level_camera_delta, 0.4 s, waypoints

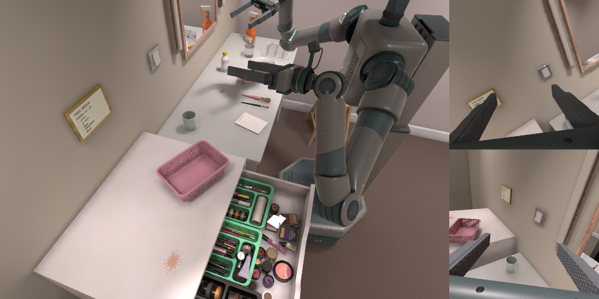R 78 483 1214, -80 28 -53, -55 0 83, 128. L 53 416 695, -83 13 55, 56 29 78, 104. Camera 949, 0 75 66, 100 0 0

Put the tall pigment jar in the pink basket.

R500500500500500500500 L454588393511462485489
